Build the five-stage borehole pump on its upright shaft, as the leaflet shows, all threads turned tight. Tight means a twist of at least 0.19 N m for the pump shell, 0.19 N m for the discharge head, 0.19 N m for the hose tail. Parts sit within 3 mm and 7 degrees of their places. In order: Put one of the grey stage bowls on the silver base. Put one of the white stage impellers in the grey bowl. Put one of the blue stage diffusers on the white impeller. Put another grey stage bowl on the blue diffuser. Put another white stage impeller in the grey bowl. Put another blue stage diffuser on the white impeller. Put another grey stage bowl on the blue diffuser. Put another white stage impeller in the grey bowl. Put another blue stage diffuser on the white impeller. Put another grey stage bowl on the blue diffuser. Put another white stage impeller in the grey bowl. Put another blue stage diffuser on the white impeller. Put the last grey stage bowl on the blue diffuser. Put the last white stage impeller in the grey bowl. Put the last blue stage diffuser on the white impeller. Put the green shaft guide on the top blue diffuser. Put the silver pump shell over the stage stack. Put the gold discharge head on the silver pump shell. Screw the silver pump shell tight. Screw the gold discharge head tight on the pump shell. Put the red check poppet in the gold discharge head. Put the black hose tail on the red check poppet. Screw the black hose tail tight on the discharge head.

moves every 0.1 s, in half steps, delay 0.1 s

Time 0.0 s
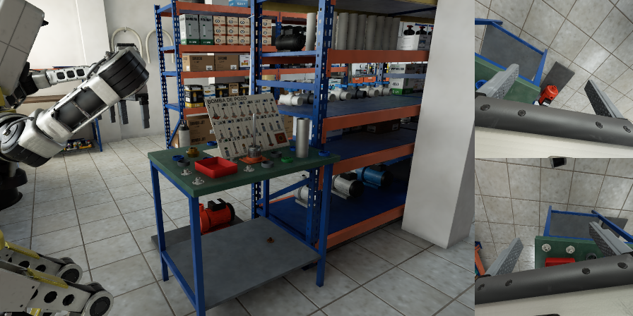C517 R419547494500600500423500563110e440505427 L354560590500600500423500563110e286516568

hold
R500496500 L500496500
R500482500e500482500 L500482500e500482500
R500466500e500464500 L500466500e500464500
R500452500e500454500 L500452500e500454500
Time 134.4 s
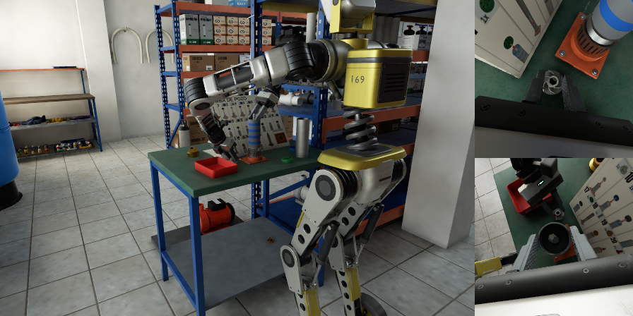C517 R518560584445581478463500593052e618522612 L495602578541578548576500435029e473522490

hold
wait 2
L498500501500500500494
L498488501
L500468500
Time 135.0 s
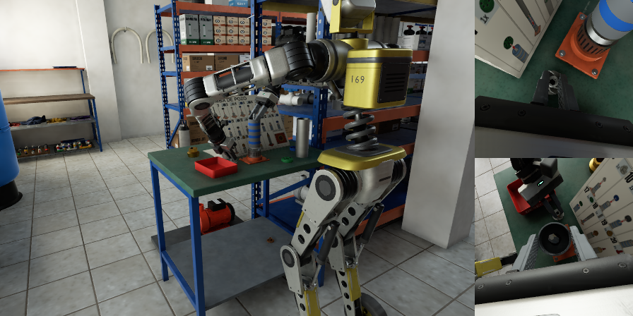C517 R518560584445581478463500593052e618522612 L495602578541578548576500435015e473522489

L500452500
L500448500
L500460500
L500480500
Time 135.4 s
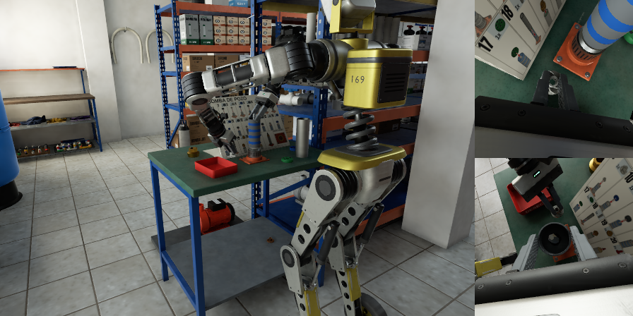C517 R518560584445581478463500593052e618522612 L495592578540578548576500435015e471517487

hold
hold
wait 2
L501502502
hold
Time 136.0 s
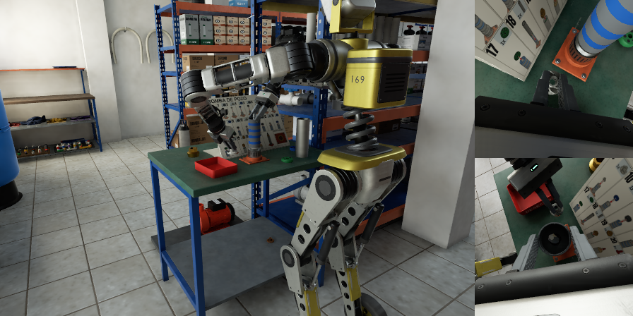C517 R518560584445581478463500593052e618522612 L495591578541578548576500435015e471517487

hold
L498502501
hold
hold
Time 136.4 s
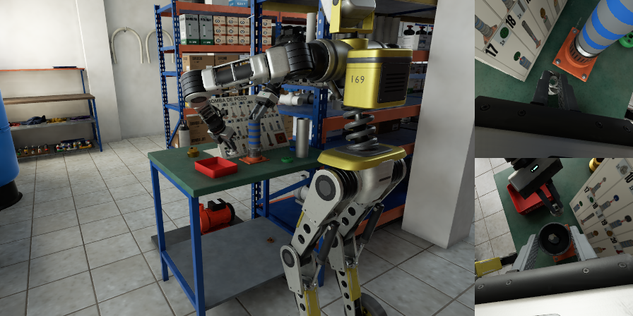C517 R518560584445580478463500593052e618522612 L495591578541578548576500435015e471517487

R500500500500500500500
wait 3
R500500500500500500516 L504478502500498500500
L509452503500496500500
L519418506500496500500
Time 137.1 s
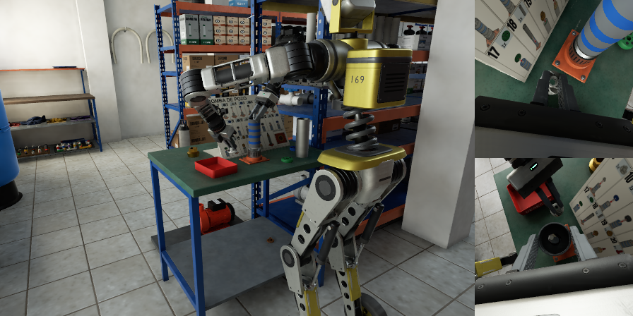C517 R518560584445581478463500593052e618522612 L496586578540578549577500436015e471514486

R501498502 L525394507499496498500
R511488505502500499500 L526380509499494498500
R524472510 L528378509500494500500
R545458522501504497500 L531378510500492500500e497454495
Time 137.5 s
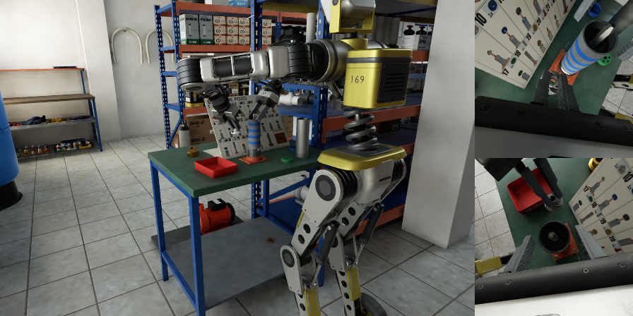C517 R520557585445581478463500593068e620520613 L502562580538578550580500439015e469505483

R565454538501510494500 L538386513500490500500e496454505
R579480554503518491500 L557424519500488500500e499464520
R588512568504526488500 L573466525499484498500
R591534575504530485500 L569494523499484498500
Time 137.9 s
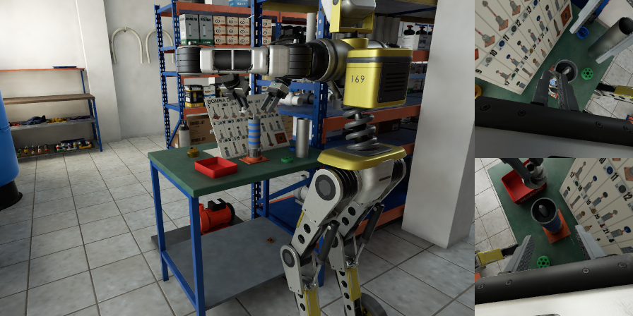C517 R536553596448584487475500597068e635516616 L513546584533578553585500447015e469497487

R591536575503532483500 L551502518502486499500
R590536574500532483500 L527506508
R590536574500530483500
R590542574500530483500
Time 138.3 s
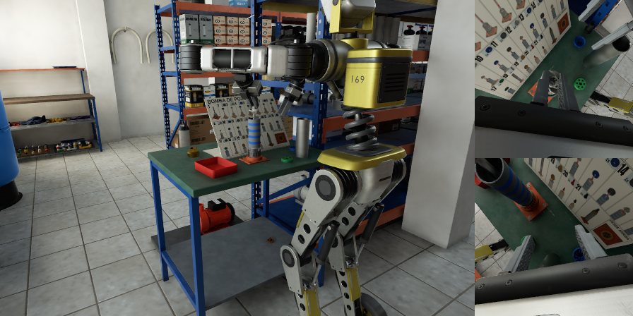C517 R556561612457590499498500600068e651516615 L520546586530578556588500452015e470497492

R584552568500530486500 L500500500
R567574554499524488500
R545596537499516491500
R523606518e502528492
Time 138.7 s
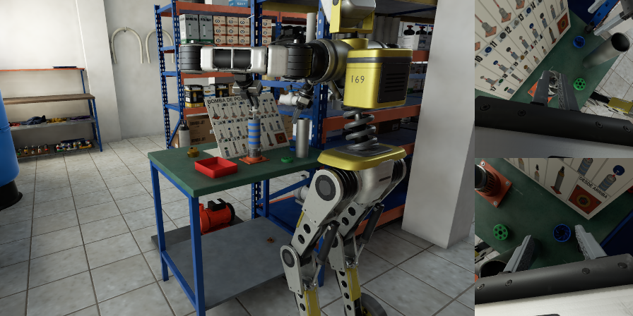C517 R570576624465594505515501599068e660519612 L520546586530578556588500453015e470497492

R508602504502502499500
R500578500
R500552500
R500524500
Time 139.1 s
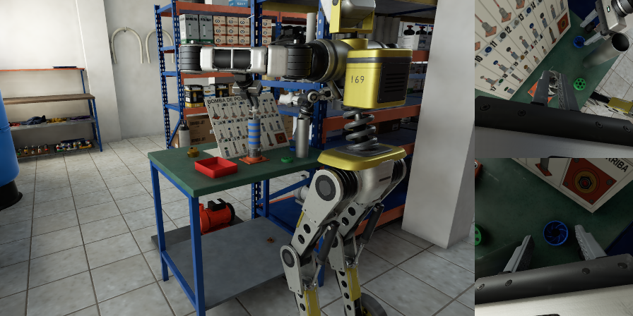C517 R571593625466594506516500599068e659524611 L520546586530578556588500452015e470497492

R499508498
hold
hold
hold
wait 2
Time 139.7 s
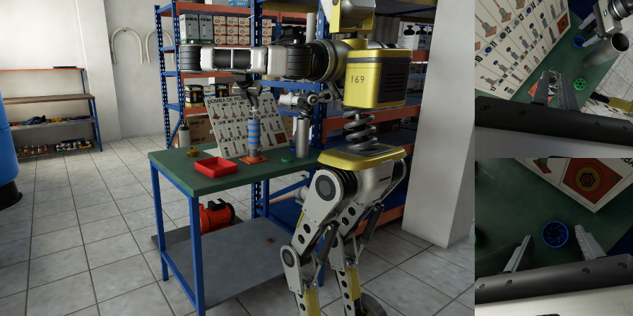C517 R571594624466594506516500599068e659525611 L520546586530578556588500452015e470497492

R500498500
hold
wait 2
R500512500 L500512500
R499526498 L500524500
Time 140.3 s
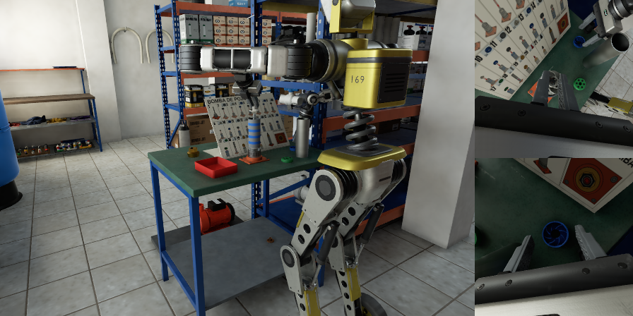C517 R571594624466594506516500599068e659525610 L520546586530577556588500452015e470497492

R498536497 L500528500
R499540498 L500526500
R502534499 L500524500
R500526500 L500530500
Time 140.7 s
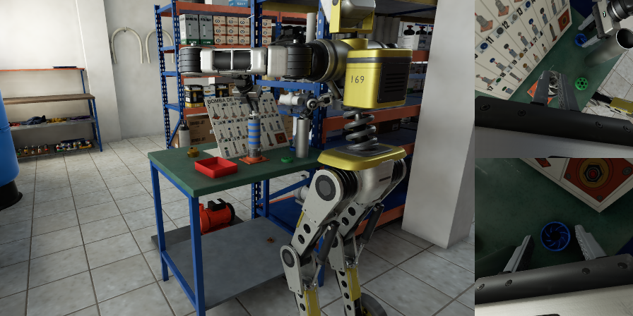C517 R571601624466594506516500599068e657528610 L520551586530577556588500452015e470499492

R498516501 L500540500
R499506503500500500480 L498546501
L497544499
L497546499
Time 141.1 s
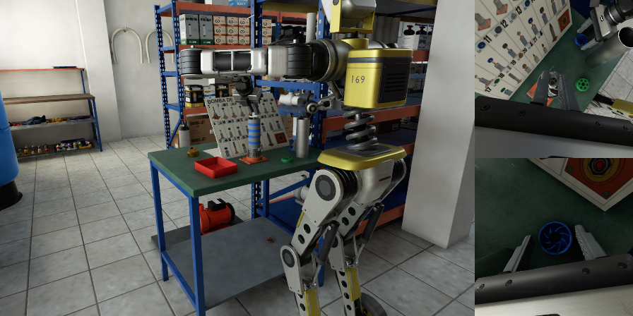C517 R571604624466594506516500599052e657529609 L520553586531576558588501452016e470501492

R498502501499500498500 L497548499
R497498502 L497554499e503506518
R498480504 L497556499e504508519
R498458504 L497552499
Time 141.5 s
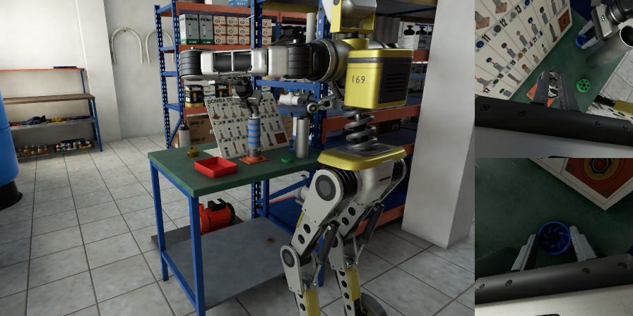C517 R571603624466594506516500599052e657529610 L520556586531575558588501452016e470502492

R499446503
R500454500
R498472501
hold
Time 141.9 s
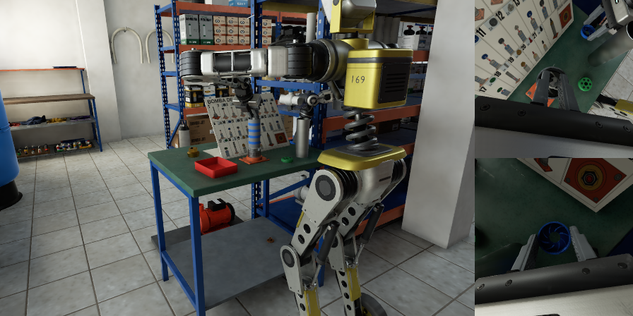C517 R571593624466594506516500599052e659525611 L520559586531576558588501452015e470502493

hold
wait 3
R498504504
hold
hold
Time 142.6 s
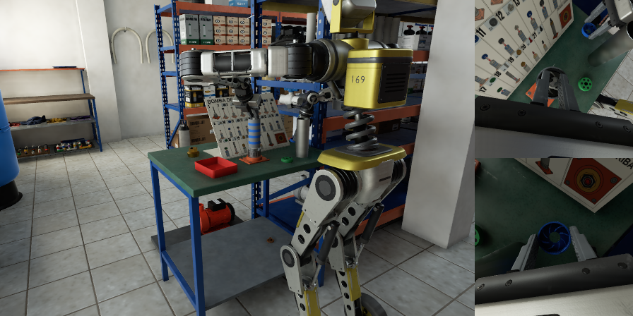C517 R571593624466594506516500599052e658525611 L520559586531576558588501452015e470502493

R498502501
hold
L497524499
L497514499
L497504499
L497502499
L497502499497500502510
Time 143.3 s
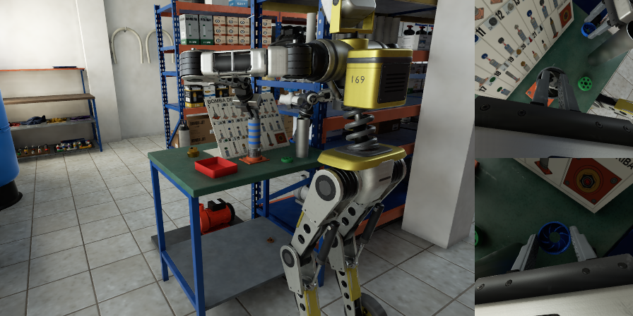C517 R571593624466594505516500599052e658525611 L520559586530577556588500452015e470502493

L497502499497500502508
hold
L500502500
L500500500
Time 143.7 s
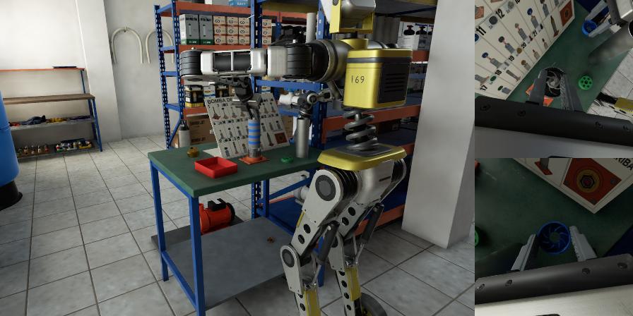C517 R571593624466594505516500599052e658525611 L520559586530578555588500452023e470502494

L498484497
L498464490500500500540
L504450468502502499540
R500496500 L520452447502506499530
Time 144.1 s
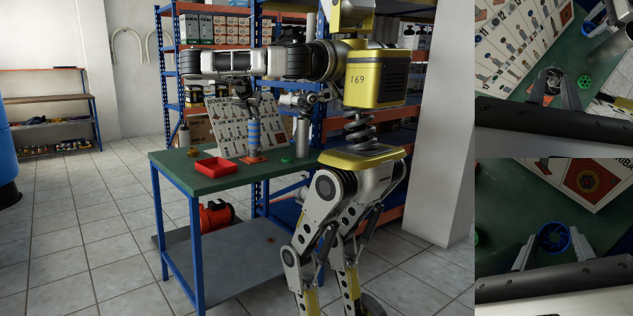C517 R571593624466594505516500599052e658525611 L520554584530578555588500452053e469499490

R500480500 L554474441503512498500
R500458500 L586506445503516498500
R499430498 L598538459505520497500e503514525
R494406495 L594560474504522495500e501528540
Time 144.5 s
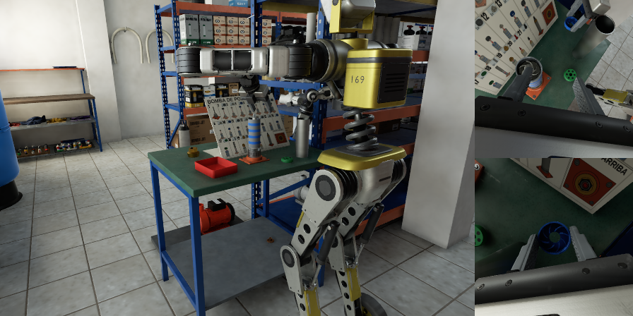C517 R571587624466594505516500599052e660522611 L533551573536576554583500444068e469500487

R478396486500496500500e489458515 L577580495504520495500
R461400471500494500500 L558596513503518498500
R440414456500492500500 L544604525503516498500
R427432444499490498500 L539608529504516495500
